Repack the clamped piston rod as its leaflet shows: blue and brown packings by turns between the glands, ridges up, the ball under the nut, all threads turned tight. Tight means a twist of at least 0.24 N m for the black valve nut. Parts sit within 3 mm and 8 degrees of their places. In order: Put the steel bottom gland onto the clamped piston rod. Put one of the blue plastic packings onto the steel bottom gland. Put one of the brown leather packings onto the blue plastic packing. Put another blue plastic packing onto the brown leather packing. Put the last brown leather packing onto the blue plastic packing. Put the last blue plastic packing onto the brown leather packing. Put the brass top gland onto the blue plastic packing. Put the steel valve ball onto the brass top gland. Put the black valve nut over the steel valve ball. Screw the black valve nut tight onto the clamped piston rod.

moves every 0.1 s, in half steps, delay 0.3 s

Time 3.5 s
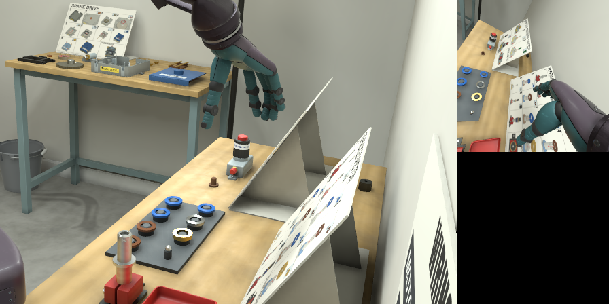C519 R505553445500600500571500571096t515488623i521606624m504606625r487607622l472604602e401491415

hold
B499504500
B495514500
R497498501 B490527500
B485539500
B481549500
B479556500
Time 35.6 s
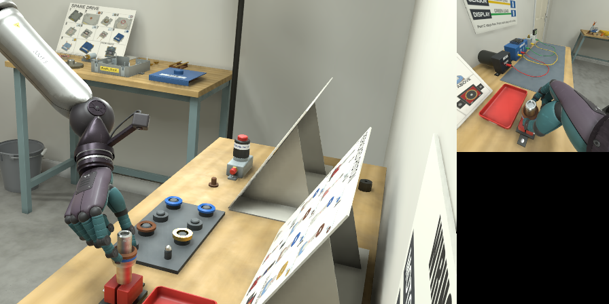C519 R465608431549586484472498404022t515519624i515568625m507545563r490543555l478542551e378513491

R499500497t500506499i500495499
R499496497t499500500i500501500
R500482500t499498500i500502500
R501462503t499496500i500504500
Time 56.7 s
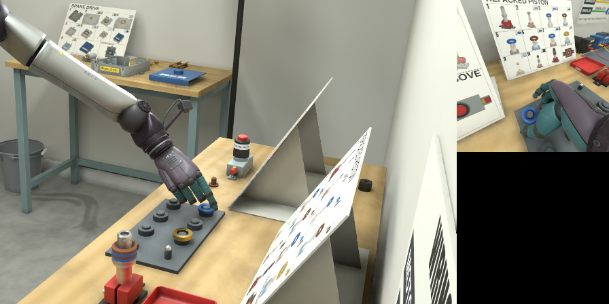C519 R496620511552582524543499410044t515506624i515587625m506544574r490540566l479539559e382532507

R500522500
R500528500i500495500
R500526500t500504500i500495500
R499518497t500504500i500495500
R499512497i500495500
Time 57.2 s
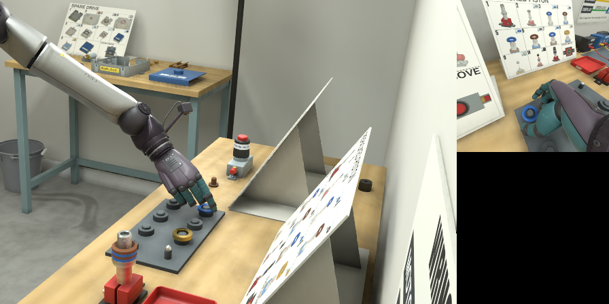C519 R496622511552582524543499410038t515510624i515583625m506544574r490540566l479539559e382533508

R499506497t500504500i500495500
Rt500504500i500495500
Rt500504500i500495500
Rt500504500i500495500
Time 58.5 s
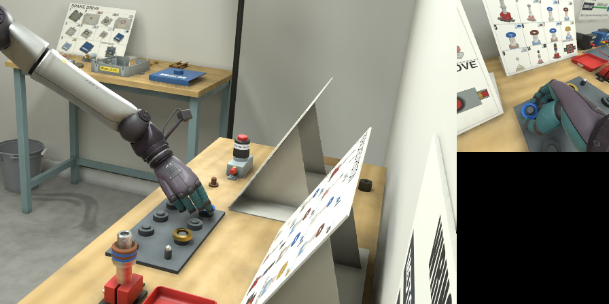C519 R496626511552582524543499410022t515520625i515569625m506544573r490540565l479539558e382536509

R494422480500506500500m500500497
R486404459500514500500m500500497r500500497l500500498
R474396436500522500500m500500497l500500498e470430458
R464402414500528500500t500510498m500500497r500501497l500500498e468430455
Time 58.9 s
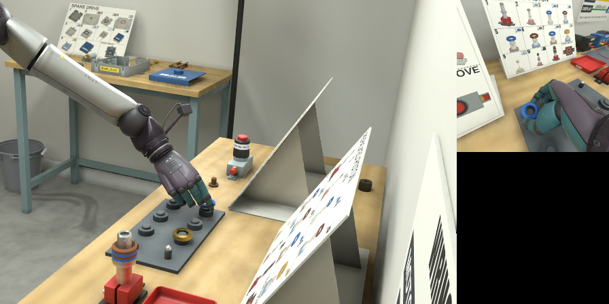C519 R495621511552582523543499410021t515521624i515569625m507544569r490540561l480540555e382534508

R458412398500532500500
R455424386500536500500m500500497l500501498
R453436379500538500500m500501498r499501498
R451446373500540500500
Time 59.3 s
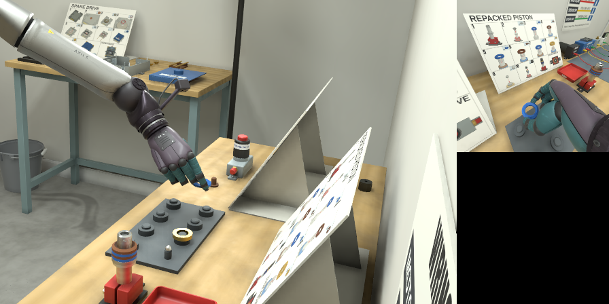C519 R491605501554582517532499405021t515521624i515569625m507544565r491541558l479540553e377524502

R448456370499542502500
R447462369499542502500r500502499l500501500
R447470367499540502500
R448476365500538500500
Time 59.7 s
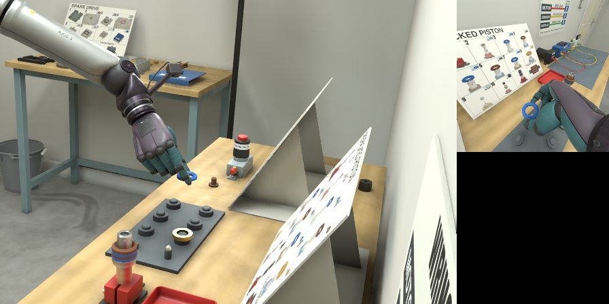C519 R484595481557582506512499401021t515521624i515569625m507545563r490542556l479541551e372515496

R448484365500536500500e493476471
R447492367500534500500e497480472
R448500370500532500500e502484475
R452512380500524500500e505490483
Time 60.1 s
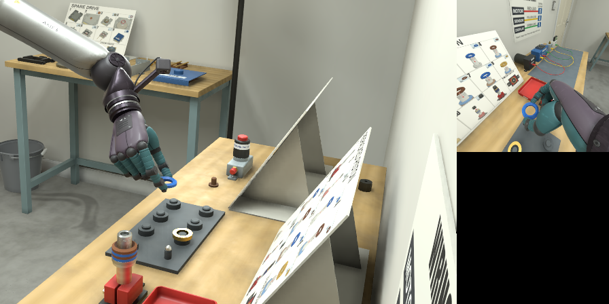C519 R476590460557582494490499400021t515521624i515569625m507545563r490543556l478542551e369510491

R460522397500516500500e509494489
R470528421e512500497
R480532447e514506504
R487526470e512508508
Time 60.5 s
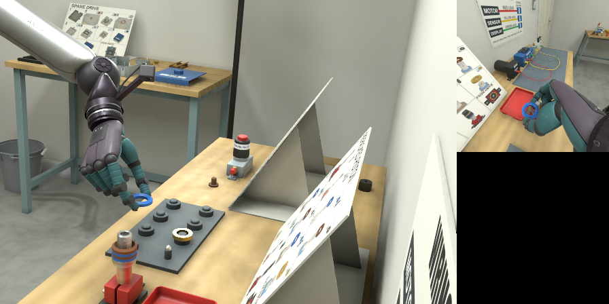C519 R468591440555582485475499403021t515521624i515569625m507545563r490543556l478542551e368507487

R494518484e510506507
Re506504505
R498504495500502500500
hold
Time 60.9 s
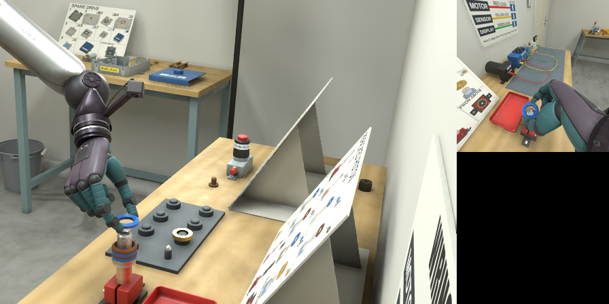C519 R465595432554582483473499404021t515521624i515569625m507545563r490543556l478542551e370508487

hold
hold
R500504500
R500508500
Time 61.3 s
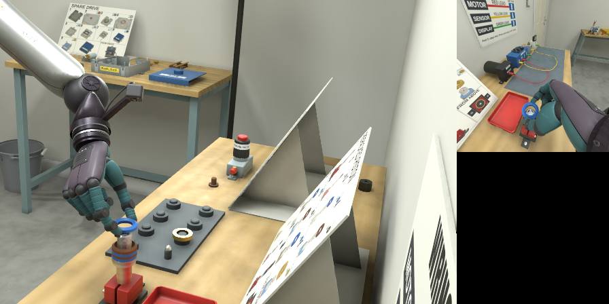C519 R465596431554582483472499404021t515521624i515569625m507545563r490543556l478542551e371508487

R500512500
R499514497
R499518497
R499520497
R499524497
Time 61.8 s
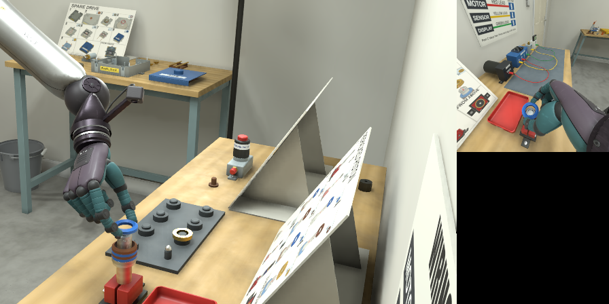C519 R465597431554582483472499404021t515521624i515569625m507545563r490543556l478542551e372509488

R499528497
R499528497
R499524497
R498516499
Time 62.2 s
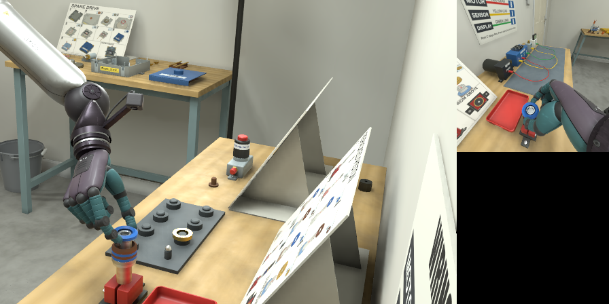C519 R465600431554582483472499404021t515521624i515570625m507545563r490543556l478542551e373510490

hold
hold
hold
hold
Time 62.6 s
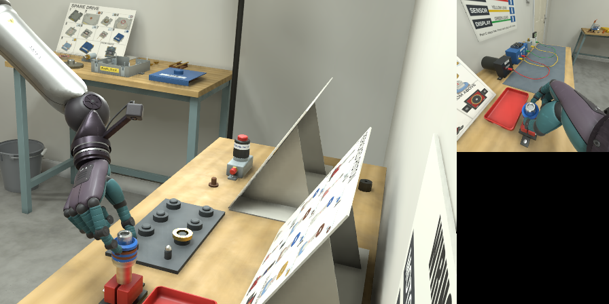C519 R465604431554582483472499404021t514521624i515570625m507545563r490543556l478542551e375513492

hold
Rt501505499i501495499
R499496497t500499500i500499500
R500480500t500498500i500502500e491486485
R503460503t500496500i500504500
R510436522500496500500t500490500i500512500m500499503r500499502l500499501
R518424543500494500500t500487500i500517500m500499506r500496504l501497503
R531436577499490502500i500513500r500499505l500498505
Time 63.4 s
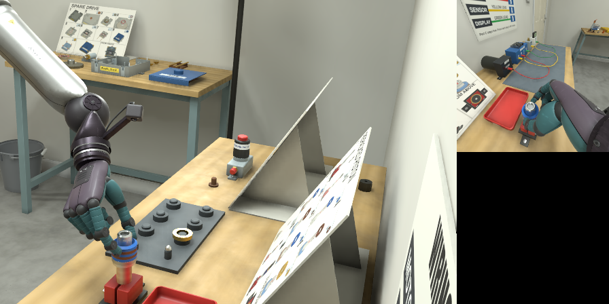C519 R465604431554582483472499404024t515519624i515571625m507545563r490543556l478542551e375513492

R544462603499488502500i500506500m500500506r500499503l500499503
R551500621501484503500m500500505r500501505l500500502
R553528627501484503500m500500505l501500502e524536539
R552552624501482503500e534546546
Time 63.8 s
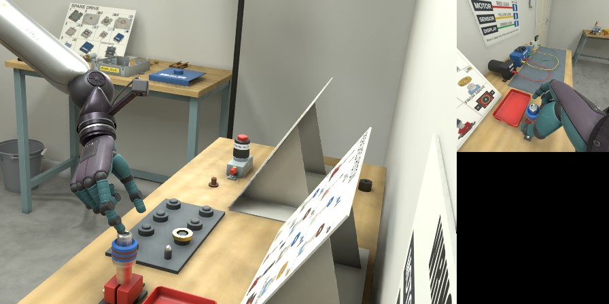C519 R467594437555582484474499403042t515508624i515587625m507544568r490540559l479539554e370508487

R550568619501484503500r500500502e540556548
R546580608501484503500l500500502
R540588597502486501500r500499501
R531588577502488501500r500499501l500500502
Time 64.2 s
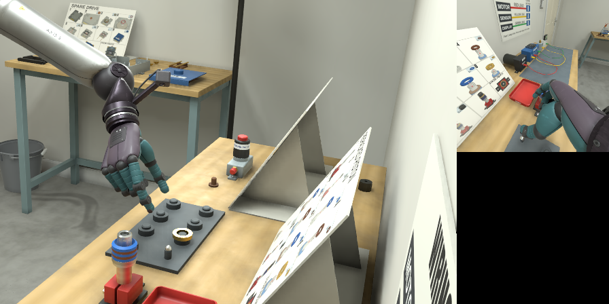C519 R476596457554583489483498402045t515506624i515588625m507544574r490541564l479539557e373513493

R524584559
R514570537502494501500
R509554519
R503534508
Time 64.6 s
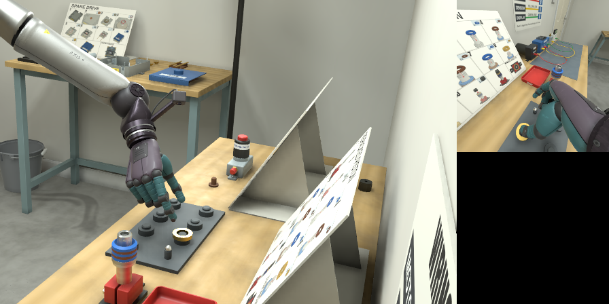C519 R483609474554584493490498400045t515506624i515588625m507544574r490541565l479539559e379523501

hold
R500506500
hold
hold
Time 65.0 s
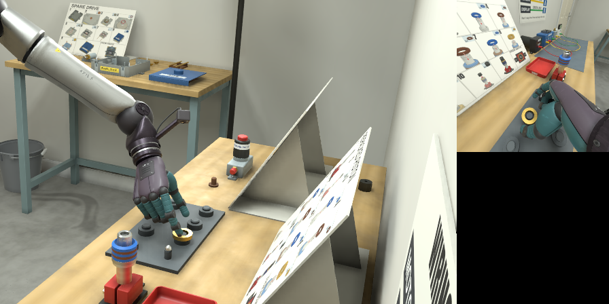C519 R485619479554584495493498400045t515506624i515588625m507544574r490540566l479539559e382530505

hold
R500512500t500506500i500496500
R500522500
R500528500i500496500
R498526499t500505500i500495500
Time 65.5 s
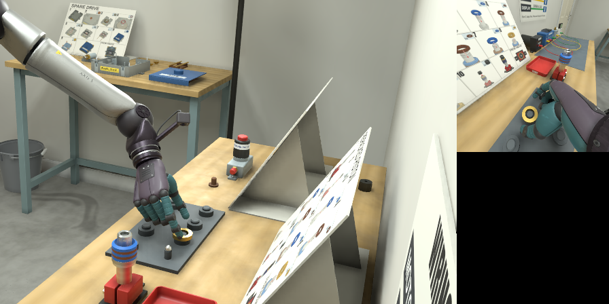C519 R485620479554584495493499400045t515506624i515588625m507544574r490540566l479539559e382531505

R498518499i500495500
R499512497t500504500i500495500
R499506497t500503500i500495500
Rt500503500i500495500
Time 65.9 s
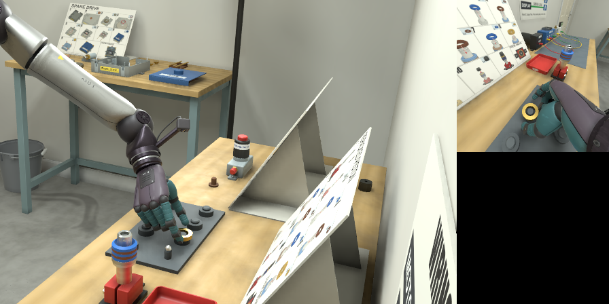C519 R485624480554584495493499400037t515512624i515583625m507544574r490540566l479539559e383533507

Rt500503500i500495500
Rt500504500i500494500
Ri500494500
Rt500504500i500494500
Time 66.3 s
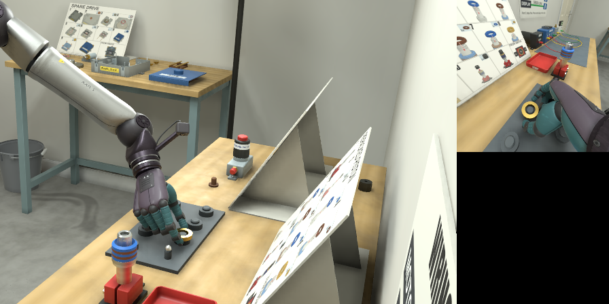C519 R485625480554584495493499400029t515516624i515576626m507544574r490540566l479539559e384534507

Rt500504500i500494500
Rt500502500i500496499
Rt501507499i501492498m500500498r500500499l500500499
Rt501512498i502488497m500500497r500500497l501500497
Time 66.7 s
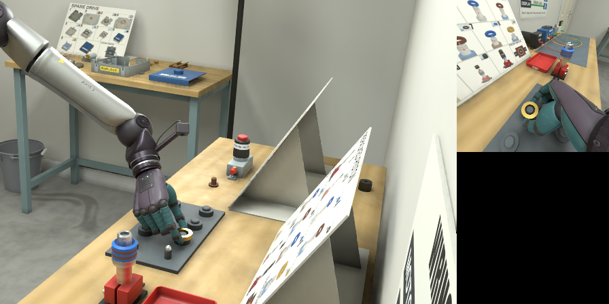C519 R484625480554584495493499400023t515519624i515570626m507544574r490540566l479539559e384534507

R501490498t501513498i502488497
R501476498t501514498i502487497m500500497r500500497
R498452495500502500500m500500497r500500497l500500498
R496426489500504500500m500500497l500500498
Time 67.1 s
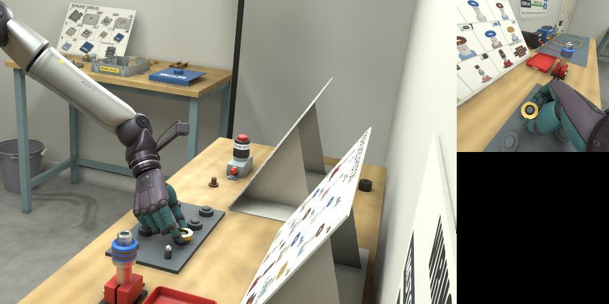C519 R485625480554584495493499400021t515520624i515569625m507544572r490540564l479539558e384534507

R489406475500506500500m500500497r500500497l500500498e478442466
R484392458500508500500m500500497r500500497l500501498e473432457
R473392438500512500500e469428451
R466398419500514500500m500500497r500501497l500501498
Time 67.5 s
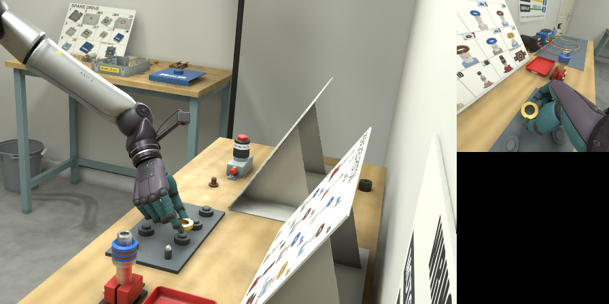C519 R484618479554584494492499400021t515520625i516569625m507544569r490540561l479539555e382531506

R461410406500514500500
R457422395500516500500
R454438388500516500500m500501498r499501499l500501499
R451452380500516500500
